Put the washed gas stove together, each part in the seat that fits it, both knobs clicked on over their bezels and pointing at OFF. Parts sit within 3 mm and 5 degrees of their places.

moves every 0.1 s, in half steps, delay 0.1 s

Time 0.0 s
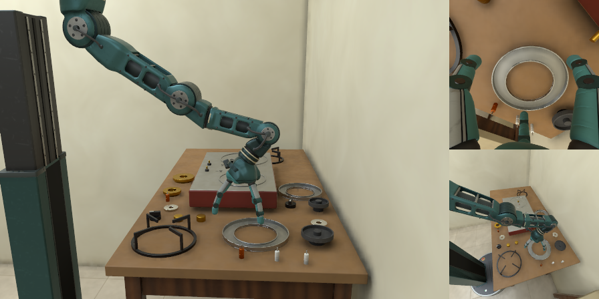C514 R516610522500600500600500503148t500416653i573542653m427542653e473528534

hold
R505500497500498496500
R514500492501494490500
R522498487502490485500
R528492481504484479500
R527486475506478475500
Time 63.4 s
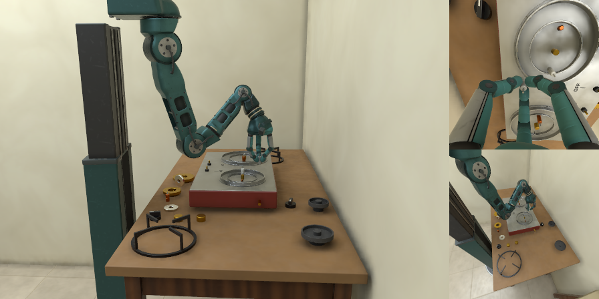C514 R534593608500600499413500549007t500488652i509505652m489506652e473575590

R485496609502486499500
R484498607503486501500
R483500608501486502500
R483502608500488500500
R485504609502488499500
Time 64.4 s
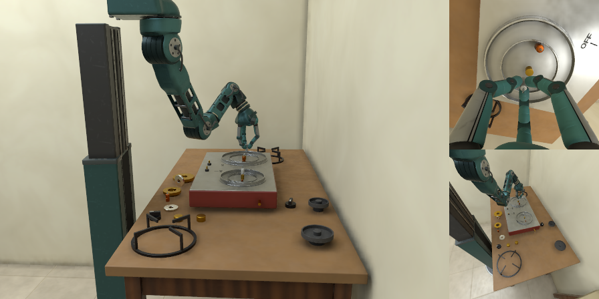C514 R525596665500600499403500526007t500488652i509505652m489506652e477564618

R494526548503494501500
R497518523
hold
hold
hold
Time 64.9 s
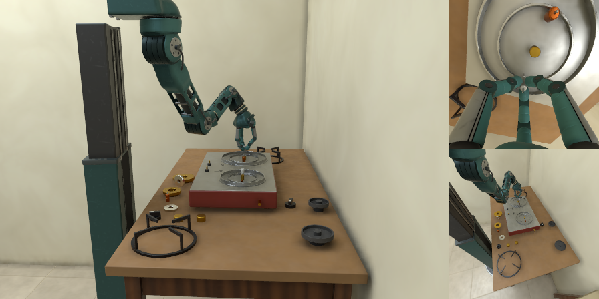C514 R525599672500600500403500524007t500488652i509505652m489506652e477562621

hold
R499504498
R499508498
R501510497
R502512499
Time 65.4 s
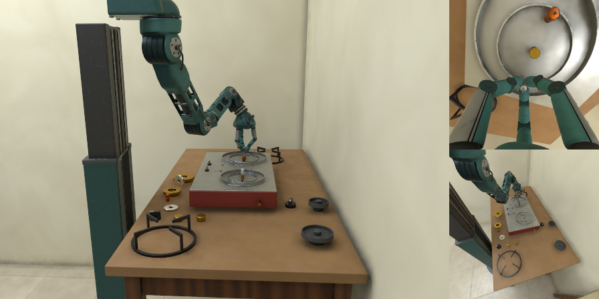C514 R525601671500600500403500524007t500488652i509505652m489506652e477562620

R500512500
R500512500
R500510500
R500510500
hold
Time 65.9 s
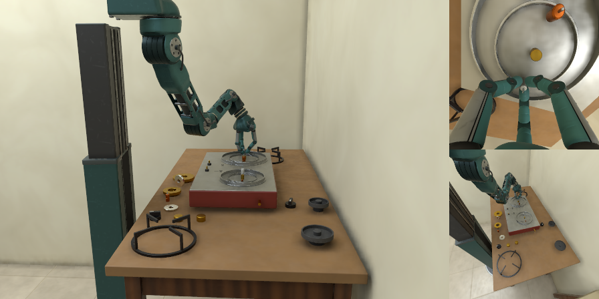C514 R525604671500600500403500524007t500488652i509505652m489506652e476563620

hold
R500500500
hold
Rt500505498i493496497m506496497
Rt500502499i498499499m502499499
R500498500t500499500i501500500m499500500
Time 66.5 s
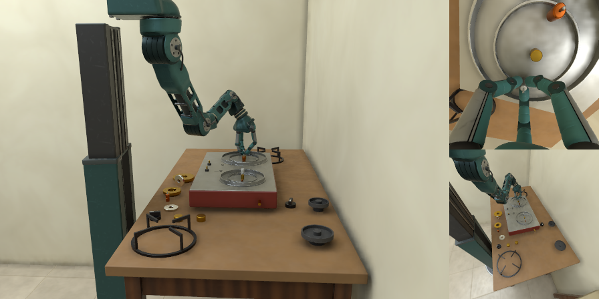C514 R525604671500600500403500524008t500487652i509505653m489507652e476563620

Rt500499500i501501500m499501500
R500496500t500498500i502501500m499501500
R500478500t500498500m498501500
R501458497t500496500i503502500m497502500
R503452486t500497500i504502500m498501500
